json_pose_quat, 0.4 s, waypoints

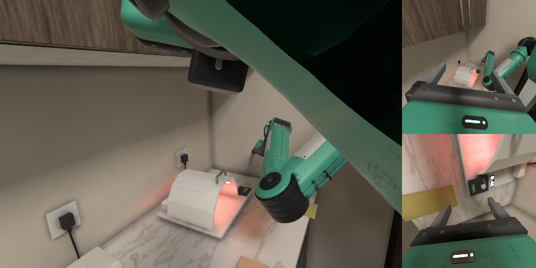R 274 -565 164, 21 -33 -92, 71 -60 38, 90. L 602 18 584, -24 -96 -13, -93 27 -25, 110. Camera 672 245 561, -17 -95 -25, -98 19 -6
{"right": {"position": [0.274, -0.565, 0.164], "rotation": [0.198, 0.893, 0.403, 0.027], "gripper": 0.090}, "left": {"position": [0.602, 0.018, 0.584], "rotation": [0.466, 0.382, -0.646, 0.468], "gripper": 0.110}}

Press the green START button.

{"done": true}
